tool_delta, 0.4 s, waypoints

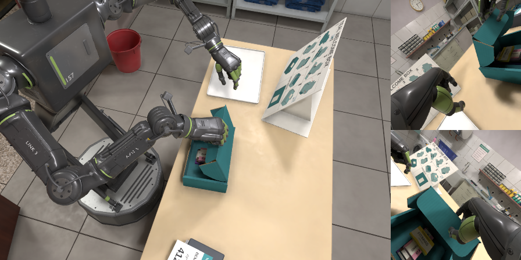R 70 763 474, 31 95 5, 93 -31 18, 14, tips 16 27 123, 16 68 124, 6 44 71, -10 40 63, -21 39 56. L 132 815 750, 21 95 -23, -66 31 68, 27, tips 15 -18 124, 15 -75 125, 6 -43 74, -10 -40 66, -21 -39 59. Base. Camera 1759, 0 83 55, 100 0 0

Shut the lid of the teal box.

R518444525478500500499t499500500i500498500m500500497r500500497l500500498 L500500500500500500501t500501500i500500500m500500500r500500500l501500500 B500500500
